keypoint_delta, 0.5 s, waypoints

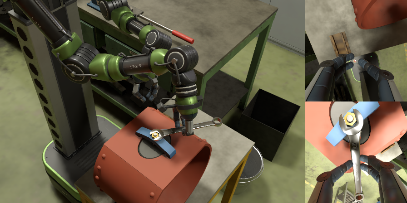R 101 807 644, -1 100 4, -27 -4 96, 14, tips 0 -15 144, 12 16 146, -12 15 146. L -16 949 911, 8 98 -15, -88 0 -47, 9, tips 0 14 145, 12 -13 147, -12 -13 147. Base. Camera 1169, 1 73 68, 100 -1 0

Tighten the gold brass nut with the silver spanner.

R502499482494500514509501489t500524488i500478490m500477489 L500500500504500502496500498t500500500i500501499m500500500 B500500500
